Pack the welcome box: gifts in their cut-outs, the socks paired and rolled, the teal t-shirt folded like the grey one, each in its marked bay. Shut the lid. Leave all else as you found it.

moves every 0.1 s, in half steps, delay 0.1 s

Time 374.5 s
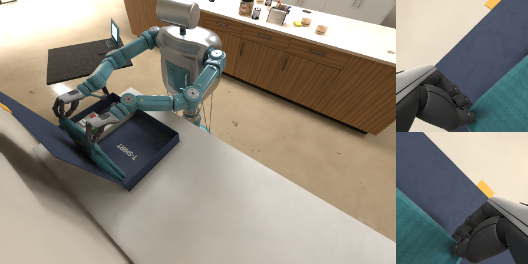C551 R344651389457571444457430444000t512536625i521550626m503552626e374645503 L387651356457571444543570556000t515465625i522451625m503451627e488644414

R513544518505500495500 L515544516505500495500
R516542522505500495500 L518542522506500497500
R518542526505500495500 L520542525505500495500
R520538527507500495500 L522538527507500495500
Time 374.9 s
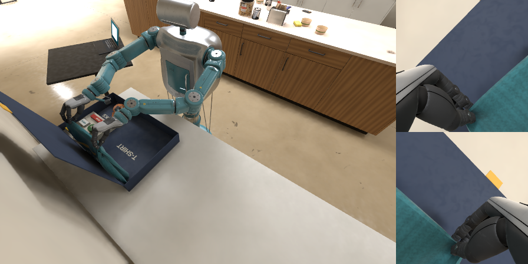C551 R346662392460575447455433441000t512536625i521550625m503552626e372649505 L389662359459575447545567559000t515465625i522451625m503451627e491649414

R523536529507500495500 L521536529507500495500
R523536529507500495500 L523536529507500495500e523510492
R523536529509500495500 L523536529509500493500
R523534529509500495500 L523534529509500493500
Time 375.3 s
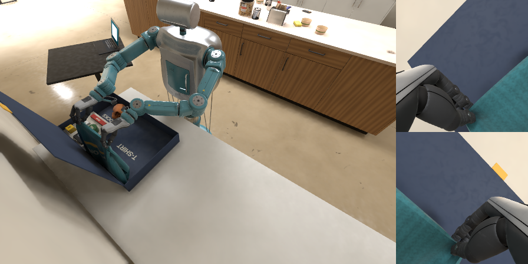C551 R351670398463579451452438438000t512536625i521550625m503552626e370654510 L394670365462578451548562562000t515465625i522451625m503451627e497653413

R523536531509500493500 L523536531509500495500
R521536531507500493500 L523536531507500495500
R523534529507500493500e493510517 L523534529507500493500
R523534529507500495500e493508517 L523536529507500493500
